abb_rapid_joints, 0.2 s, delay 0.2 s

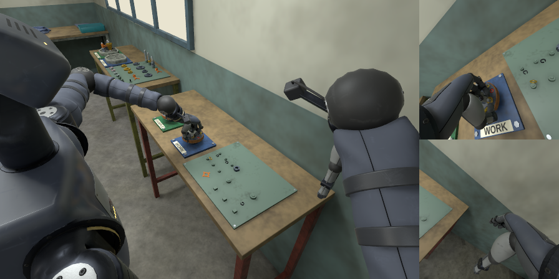R joints 100 60 -62 111 -101 98 -133, 505 -275 356, 0 0 -100, 100 0 0, 96, tips 15 -12 123, 21 106 124, 4 106 125, -13 107 122, -28 104 102. L joints 93 72 -111 112 49 -53 66, 536 354 60, 0 0 -100, -99 -14 0, 11, tips 18 -28 107, 18 -65 108, 6 -44 70, -10 -41 62, -22 -40 56. Torso joints 704. Base. Camera 131 -389 672, 45 67 -60, 83 -56 0
T_ROB_R: MoveAbsJ [99.6,60.0,-62.3,111.2,-101.1,98.0,-133.1], vmax, fine, tool0;
T_ROB_R: g_MoveTo 96.0;
T_ROB_R: Set_thumb [14.9,-12.0,123.1];
T_ROB_R: Set_index [21.1,105.6,124.2];
T_ROB_R: Set_middle [3.9,106.3,125.3];
T_ROB_R: Set_ring [-12.5,106.7,121.6];
T_ROB_R: Set_little [-28.1,104.4,102.2];
T_ROB_L: MoveAbsJ [93.2,71.6,-110.7,111.7,49.2,-52.6,65.6], vmax, fine, tool0;
T_ROB_L: g_MoveTo 11.2;
T_ROB_L: Set_thumb [17.6,-28.2,107.2];
T_ROB_L: Set_index [17.7,-64.8,108.4];
T_ROB_L: Set_middle [6.5,-43.9,69.7];
T_ROB_L: Set_ring [-10.2,-41.2,61.7];
T_ROB_L: Set_little [-21.7,-39.7,56.1];
Set_torso [704.3];
Set_base [0.0,0.0,0.0];

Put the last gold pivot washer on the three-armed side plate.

T_ROB_L: MoveAbsJ [94.2,71.9,-109.9,112.4,50.4,-54.2,65.3], vmax, fine, tool0;
T_ROB_L: g_MoveTo 13.1;
T_ROB_L: Set_thumb [17.7,-25.5,106.8];
T_ROB_L: Set_index [17.5,-68.3,108.2];
T_ROB_L: Set_middle [6.5,-43.2,73.3];
T_ROB_L: Set_ring [-10.2,-40.4,66.0];
T_ROB_L: Set_little [-21.5,-39.0,58.8];
